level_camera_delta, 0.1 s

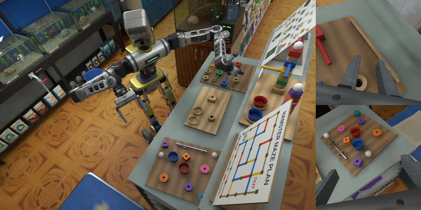R -240 764 607, 43 64 -63, -83 0 -56, 110. L 421 905 1003, 74 63 25, 32 1 -95, 28. Base. Camera 1010, -12 75 65, 99 16 0

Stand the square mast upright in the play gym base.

L519511505500483499500 B500500500
